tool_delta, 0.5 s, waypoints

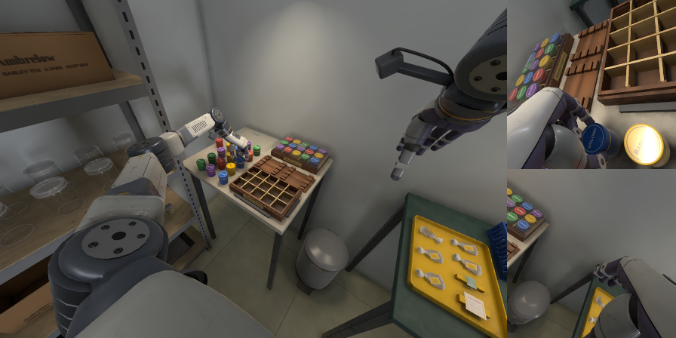R 301 208 275, 0 100 0, 64 0 77, 96, tips 15 -12 123, 21 106 124, 4 106 125, -13 107 122, -28 104 102. L -65 495 657, 0 100 0, -100 0 10, 22, tips 15 -22 125, 15 -73 125, 6 -44 72, -10 -40 64, -21 -39 58. Base. Camera 543, 0 65 76, 100 0 0

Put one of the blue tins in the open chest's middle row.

R500500500 L504498450500500499485t501489498i501512498m500500495r500500496l500500496
